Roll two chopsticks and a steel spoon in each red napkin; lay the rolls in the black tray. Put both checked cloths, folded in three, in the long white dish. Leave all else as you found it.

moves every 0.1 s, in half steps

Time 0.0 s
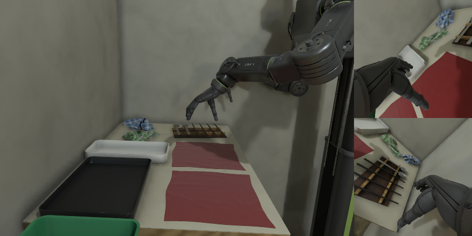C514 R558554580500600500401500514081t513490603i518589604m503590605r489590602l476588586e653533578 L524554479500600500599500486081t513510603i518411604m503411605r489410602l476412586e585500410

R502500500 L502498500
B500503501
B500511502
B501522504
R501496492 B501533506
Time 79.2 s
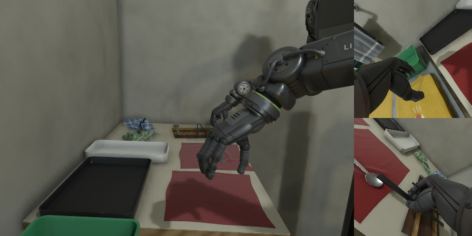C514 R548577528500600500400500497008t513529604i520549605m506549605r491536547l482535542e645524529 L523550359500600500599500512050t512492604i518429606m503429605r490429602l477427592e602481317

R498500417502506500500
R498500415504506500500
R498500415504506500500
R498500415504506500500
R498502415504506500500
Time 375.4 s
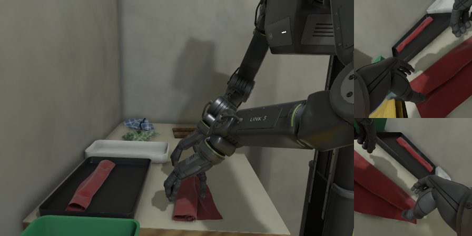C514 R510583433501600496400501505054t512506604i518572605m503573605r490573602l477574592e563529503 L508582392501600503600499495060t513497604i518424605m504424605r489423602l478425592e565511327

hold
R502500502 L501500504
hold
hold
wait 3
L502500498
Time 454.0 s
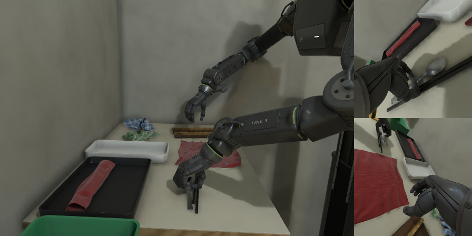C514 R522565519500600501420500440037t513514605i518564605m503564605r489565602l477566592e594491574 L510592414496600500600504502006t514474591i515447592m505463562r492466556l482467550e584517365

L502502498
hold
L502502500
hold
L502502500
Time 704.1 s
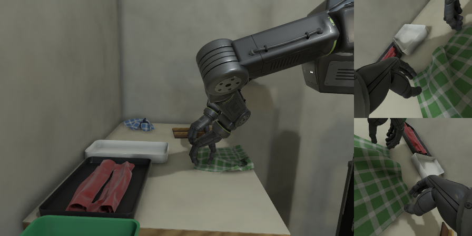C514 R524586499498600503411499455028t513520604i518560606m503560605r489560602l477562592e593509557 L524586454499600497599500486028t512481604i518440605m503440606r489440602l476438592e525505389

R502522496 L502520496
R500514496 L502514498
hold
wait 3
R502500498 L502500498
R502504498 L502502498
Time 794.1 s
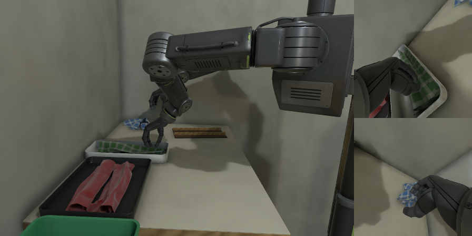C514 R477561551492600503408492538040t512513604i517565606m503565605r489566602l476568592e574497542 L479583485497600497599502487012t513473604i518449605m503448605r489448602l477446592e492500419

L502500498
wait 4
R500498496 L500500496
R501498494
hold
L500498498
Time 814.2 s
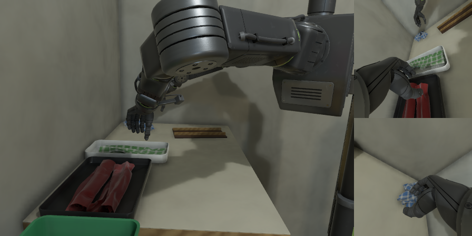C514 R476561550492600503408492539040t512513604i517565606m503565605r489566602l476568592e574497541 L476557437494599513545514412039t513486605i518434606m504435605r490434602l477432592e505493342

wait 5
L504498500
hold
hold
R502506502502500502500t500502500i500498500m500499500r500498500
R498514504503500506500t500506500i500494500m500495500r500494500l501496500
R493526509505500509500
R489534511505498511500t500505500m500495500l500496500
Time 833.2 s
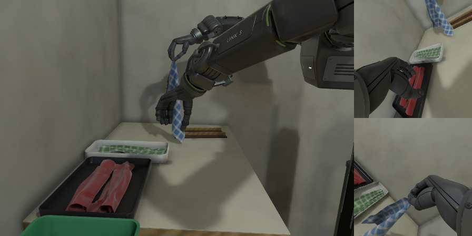C514 R497503517466594494407465485000t514539602i517547605m503547605r489543602l477544592e597465564 L500543411490599510569514429039t513486605i518434605m504435605r490434602l477432592e556478328

hold
hold
hold
hold
hold
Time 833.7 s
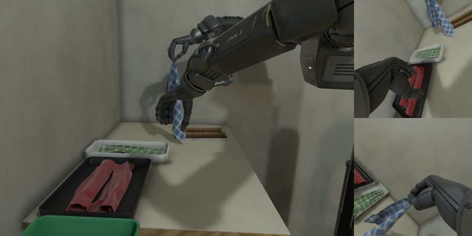C514 R497503517466594494407465485000t514539602i517547605m503547605r489543602l477544592e597465564 L500543411490599510569514429039t513486605i518434605m504435605r490434602l477432592e556478328

hold
hold
hold
hold
hold
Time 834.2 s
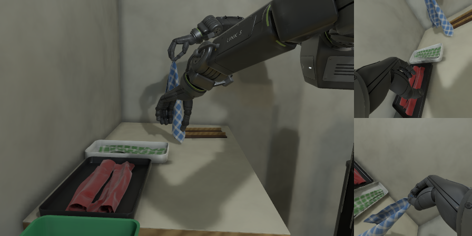C514 R497503517466594494407465485000t514539602i517547605m503547605r489543602l477544592e597465564 L500543411490599510569514429039t513486605i518434605m504435605r490434602l477432592e556478328

hold
hold
hold
hold
hold
hold
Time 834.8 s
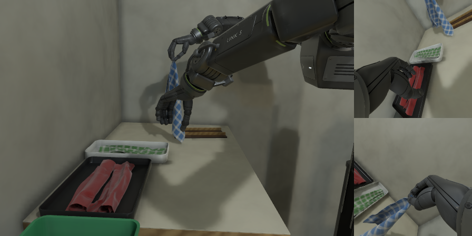C514 R497503517466594494407465485000t514539602i517547605m503547605r489543602l477544592e597465564 L500543411490599510569514429039t513486605i518434605m504435605r490434602l477432592e556478328

hold
hold
hold
hold
hold
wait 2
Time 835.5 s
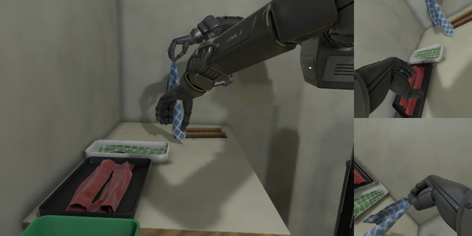C514 R497503517466594494407465485000t514539602i517547605m503547605r489543602l477544592e597465564 L500543411490599510569514429039t513486605i518434605m504435605r490434602l477432592e556478328

hold
hold
hold
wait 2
L501500506502498498500t500498500i500502500m500502500r500502500l500501500
L500500514502496496500t500495500i500505500m500505500r500505500l500506500
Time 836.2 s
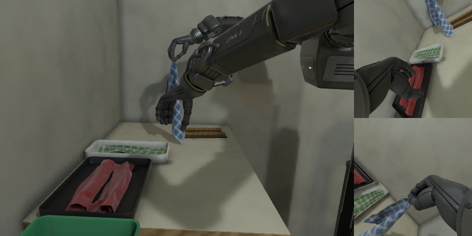C514 R497503517466594494407465485000t514539602i517547605m503547605r489543602l477544592e597465564 L500543411491599510569514429039t513486605i518435605m504435605r490434602l477432592e556478328

L499500524505494493500m500505500r500505500l500509500
L498502532507494491500t500495500i500505500m500505500r500505500l500503500
L497502542509492489500t500496500i500505500m500505500r500505500l500504500
L496504550512490487500i500501500m500501500
L493504558512488483500t500491498i500505499m500503499
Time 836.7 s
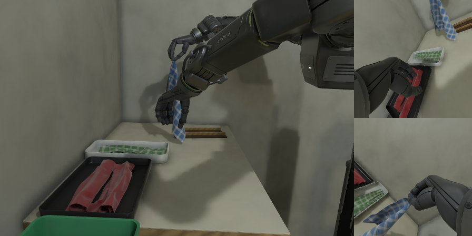C514 R497503517466594494407465485000t514539602i517547605m503547605r489543602l477544592e597465564 L499543418497599515573513433025t513480605i518442605m504442605r490442602l477440592e550478333

L492506564514486482500t500498500i500501500m500501500
L492506567516484482500t500492498i500505499m500503499
L493508570518484482500t500503501i500499501m500500501
L493508570520484482500
L493508570520484482500e460516545
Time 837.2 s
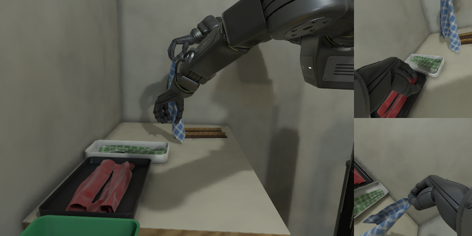C514 R497503517466594494407465485000t514539602i517547605m503547605r489543602l477544592e597465564 L497545433508596527582509443020t513476604i518444605m504443606r490443602l477441592e540480342

L494508568520484482500e462516548
L496510568522486483500
L495510570522486485500
L496510568524486485500
L496510568524484487500
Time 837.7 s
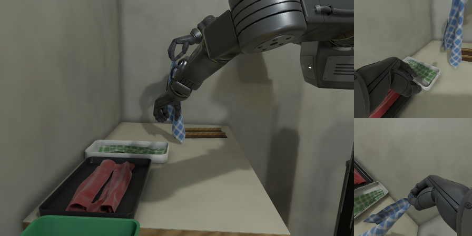C514 R497503517466594494407465485000t514539602i517547605m503547605r489543602l477544592e597465564 L496547448517589543588506453023t513478605i518443606m504443606r490443602l477441592e533485351

L496510566524484487500
L496510564524486487500
L496512564526486487500
L498512562526486489500
L496514562526486489500
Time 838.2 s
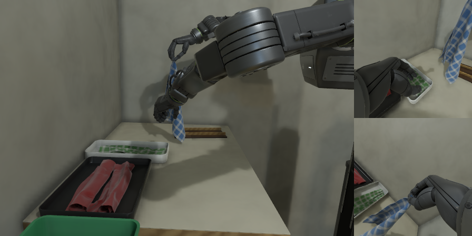C514 R497503517466594494407465485000t514539602i517547605m503547605r489543602l477544592e597465564 L495549463520578560593504464023t513478605i518443606m504443606r490443602l477441592e530496359

L497514560526486489500
L499514558526486489500e503562541
L499512558528486489500e509568541
L499512558527486491500e513568542
L499514556527486491500
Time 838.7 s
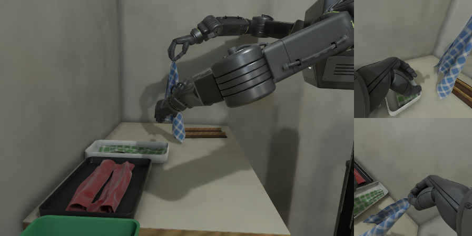C514 R497503517466594494407465485000t514539602i517547605m503547605r489543602l477544592e597465564 L494552477519563575597502474023t513478605i518443606m504443606r490443602l477441592e531509367

L499514554525486491500
L502514549525486493500
L501512542523488495500
L502510534519490496500
L501508528517492496500
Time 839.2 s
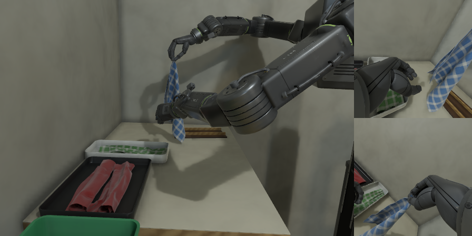C514 R497503517466594494407465485000t514539602i517547605m503547605r489543602l477544592e597465564 L493554487515549586598501483023t513478605i518443606m504443606r490443602l477441592e537523376

L501506522512494497500
L502504514510494497500
L503502508
hold
hold
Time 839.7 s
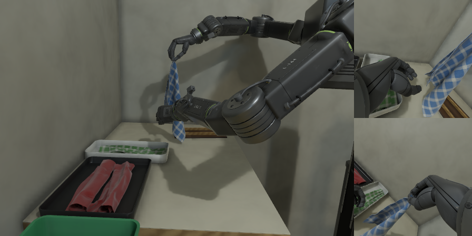C514 R497503517466594494407465485000t514539602i517547605m503547605r489543602l477544592e597465564 L493555491513542590599500486023t513478605i518443606m504443606r490443602l477441592e540529380

hold
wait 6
L502498498500498502500
L502498498500496502500
L502498500500494500500
L502498500500494500500
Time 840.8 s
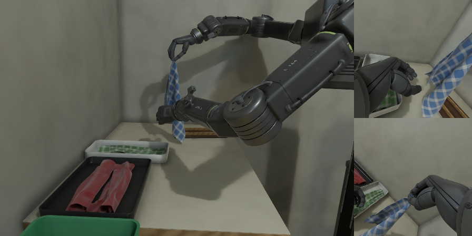C514 R497503517466594494407465485000t514539602i517547605m503547605r489543602l477544592e597465564 L493555491511542590599500488023t513478605i518443606m504443606r490443602l477441592e541530380

L502498502500492500500
L504500502500492500500
L505500505500490500500
L505498507500490500500
L505500509500488500500
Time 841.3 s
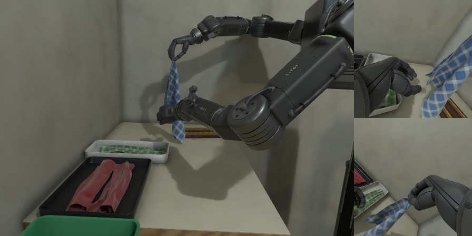C514 R497503517466594494407465485000t514539602i517547605m503547605r489543602l477544592e597465564 L493555492505543590600500494023t513478605i518443606m504443606r490443602l477441592e544534382

L505500509502488500500
L507502511502488500500
L505500511500488502500
L505500511500488502500
L505500511500488500500
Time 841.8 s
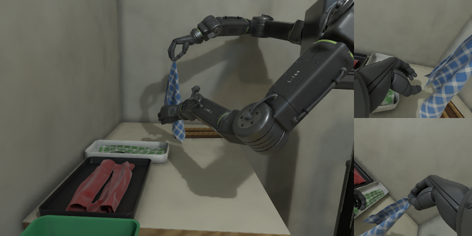C514 R497503517466594494407465485000t514539602i517547605m503547605r489543602l477544592e597465564 L494556495497542590600501503023t513478605i518443606m504443606r490443602l477441592e548538387

L505502511500488500500
L504500513500488500500e511512526
L506502513500488500500
L506502515500490500500
L506502515502490500500
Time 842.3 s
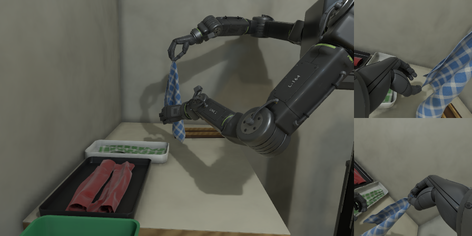C514 R497503517466594494407465485000t514539602i517547605m503547605r489543602l477544592e597465564 L494556498490543590599500511023t513478605i518443606m504443606r490443602l477441592e552541392

L504502515502488500500
L504502515500488500500
L504502515500488500500
L502502516500488500500
L500502520500490500500
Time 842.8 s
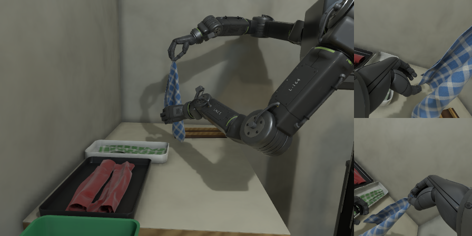C514 R497503517466594494407465485000t514539602i517547605m503547605r489543602l477544592e597465564 L495557502482542589598500519023t513478605i518443606m504443606r490443602l477441592e556544398

L497504522500490500500
L497504522500490502500
L498504520500490500500
L498504516500492500500
L499502512500492500500
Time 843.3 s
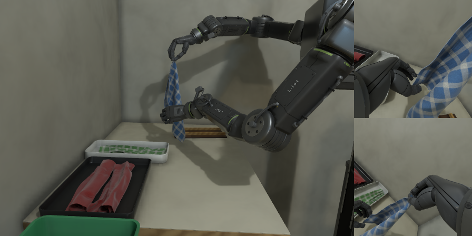C514 R497503517466594494407465485000t514539602i517547605m503547605r489543602l477544592e597465564 L493558506476542587596500526023t513478605i518443606m504443606r490443602l477441592e558545406

L499502510
L499500506
L500500504
hold
hold
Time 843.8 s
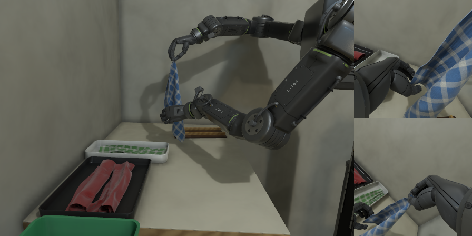C514 R497503517466594494407465485000t514539602i517547605m503547605r489543602l477544592e597465564 L493559508474542587596500529023t513478605i518443606m504443606r490443602l477441592e559544409

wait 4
L500498496
hold
hold
hold
Lt500498499i500502499m500502499r500504500l500504500
L500498498t500493498i500505499m500503499r500507500l500507500
L498498500t500497500i500503500r500502500l500503500
Lt500497500i500504500m500505500r500505500l500506499
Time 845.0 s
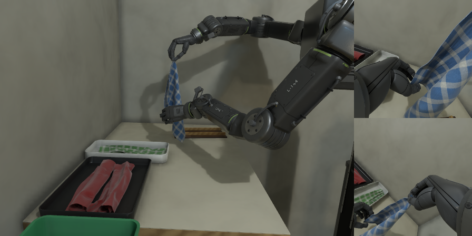C514 R497503517466594494407465485000t514539602i517547605m503547605r489543602l477544592e597465564 L492559508474542587596500529015t513474604i518447605m504445605r490448602l476446592e559544409

Lt500499501i500504500r500505500l500506500
L500498498500498500500t500497500i500505500m500505500
Lt500496500i500504500m500505500r500506500l501505500
Lt500496500i500505500m500505500r500506500l501505500
Lt500496500i500505500m500505500r500506500l500505500
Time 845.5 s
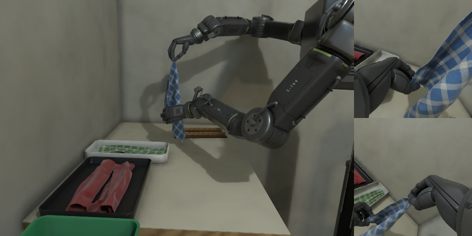C514 R497503517466594494407465485000t514539602i517547605m503547605r489543602l477544592e597465564 L492559509473543586596500529007t513471604i518452605m504452605r490454603l477453592e559544410

Lt499496500i500505500m500505500r500506500l500506500
Lt499496500i500505500m500505500r500505500
Lt500496500i500505499m500505500
Lt500494500i500506498m500506500
Lt500493499
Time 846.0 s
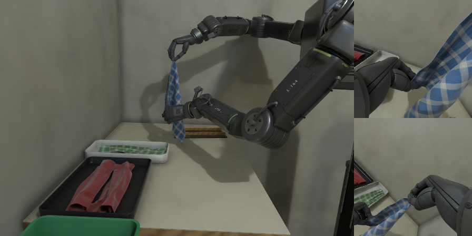C514 R497503517466594494407465485000t514539602i517547605m503547605r489543602l477544592e597465564 L492559509473543586596500529000t512468605i518456606m504457606r490461603l477460592e559544410

Lt501490497m500504498
Lt502481493i498510496m500506496
Lt503474489i498514494m501508495
Lt503475489
hold
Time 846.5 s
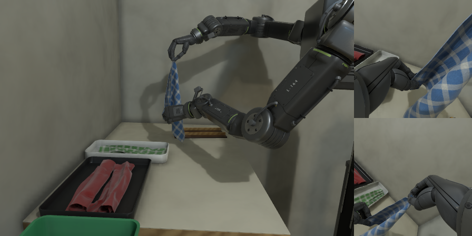C514 R497503517466594494407465485000t514539602i517547605m503547605r489543602l477544592e597465564 L492559509473543586596500529000t512467605i516457606m504458607r490462603l477460592e559544410

Li500514494
Lm500509495
hold
hold
Lt502476489
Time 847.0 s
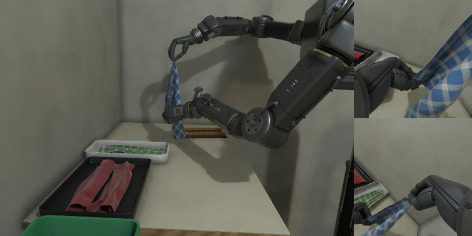C514 R497503517466594494407465485000t514539602i517547605m503547605r489543602l477544592e597465564 L492559509473543586596500529000t513466605i520458606m503459606r490462603l477460592e559544410

hold
hold
hold
hold
hold
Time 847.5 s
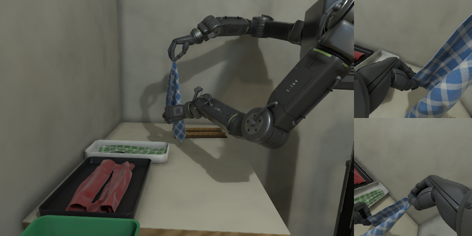C514 R497503517466594494407465485000t514539602i517547605m503547605r489543602l477544592e597465564 L492559509473543586596500529000t513466605i520458606m502459606r490462603l477460592e559544410

hold
hold
hold
hold
hold
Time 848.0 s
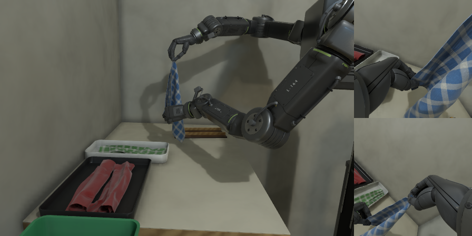C514 R497503517466594494407465485000t514539602i517547605m503547605r489543602l477544592e597465564 L492559509473543586596500529000t513466605i520458606m502459606r490462603l477460592e559544410

hold
hold
hold
hold
hold
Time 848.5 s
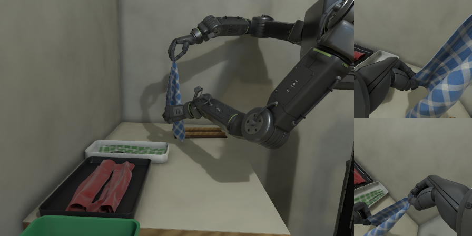C514 R497503517466594494407465485000t514539602i517547605m503547605r489543602l477544592e597465564 L492559509473543586596500529000t513466605i520458606m502459606r490462603l477460592e559544410

hold
hold
hold
hold
hold
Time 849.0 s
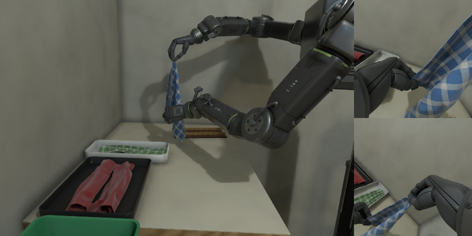C514 R497503517466594494407465485000t514539602i517547605m503547605r489543602l477544592e597465564 L492559509473543586596500529000t513466605i520458606m502459606r490462603l477460592e559544410

hold
hold
R502498496 L501498494500502500500
R504498497 L501496490498502500500
R506498497 L502494484496502500500
R506496497500502500500 L502490480494504497500
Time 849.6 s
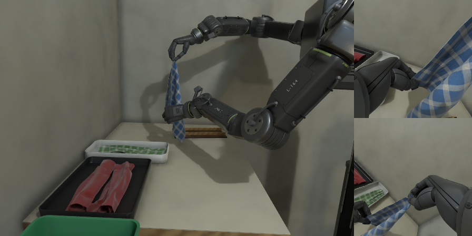C514 R497503517466594494407465485000t514539602i517547605m503547605r489543602l477544592e597465564 L492559507474544586596500529000t513466605i520458606m502459606r490462603l477460592e558544408

R509496495498502498500 L501488478492504497500
R509496495498502498500 L501486476490506497500e475488473
R508496497498502498500 L501486472488506497500e472486468
R508496497 L504482468486508496500
R508494497498504498500 L506482465484508496500
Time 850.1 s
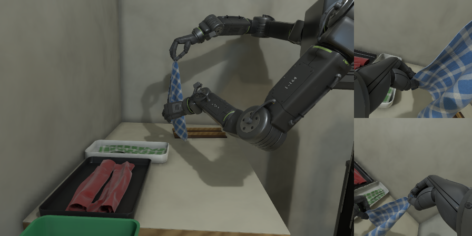C514 R499502517467594494407466487000t514539602i517547605m503547605r489543602l477544592e598465565 L492556502479552583597500524000t513466605i520458606m502459606r490462603l477460592e554542402

R508494497 L505480462484510496500
R508494497498504498500 L507478459483510494500
R508496497498504498500 L507476457480510496500
R508496497498504498500 L507472457480510496500
R506496497496504498500 L507472459480512498500
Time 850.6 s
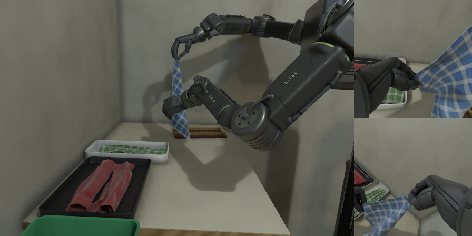C514 R500501517468595493406468490000t514539602i517547605m503547605r489543602l477544592e599464565 L494552493487563577598500517000t513465605i520458606m502459606r490462603l477460592e548539394

R506496497496506498500 L505472460480512498500
R508496497497506496500 L503472462478512499500
R508496497 L503472462478510499500
R509496495498504498500 L500470464480510500500e469464474
R509498495496506498500 L500468464480510500500
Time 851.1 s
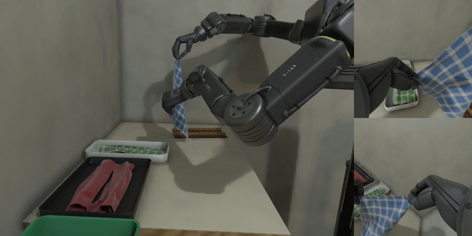C514 R502501517470595492405470495000t514539602i517547605m503547605r489543602l477544592e599464565 L494546485493574567600501509000t513465605i520458606m502459606r490462603l477460592e542533387

R511498495496506498500 L500468464480512500500
R511500495497506496500 L500468464478512501500
R511498495497506496500 L500466466478512501500
R511500495496506498500 L500466468478510501500
R511500495496506498500 L498464468480510502500
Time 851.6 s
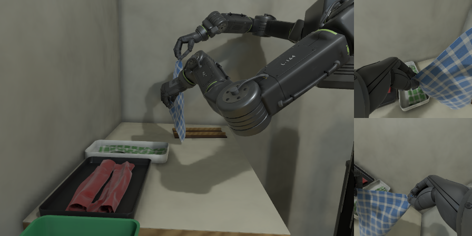C514 R503501516472596491404472500000t515539602i517547605m503547605r489543602l477544592e600464565 L494540478497584555600503501000t513465605i520458606m502459606r490462603l477460592e537526383

R511500495496506498500 L498464469480510502500e470454484
R509500495497506496500 L497464471480510502500e464442481
R509500495497506496500 L497466471478510501500e462432481
R509502493496506498500 L497466473478512501500e464430483
R509502493496506498500 L497464475480512502500e467428486
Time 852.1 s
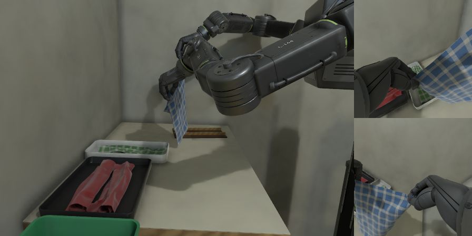C514 R505502515474596489403474505000t515539602i517547605m503547605r489543602l477544592e600464565 L493533472500591541600503493000t513465605i520458606m502459606r490462603l477460592e530514379

R509502495496506498500 L497464477480512502500e471430488
R507502495496506498500 L496466481479510504500e477436493
R507504495496506498500 L496468483479510504500e480442498
R505504493496506498500 L494468485479512504500e482444500
R505504493496506498500 L492468485481512504500e484444500
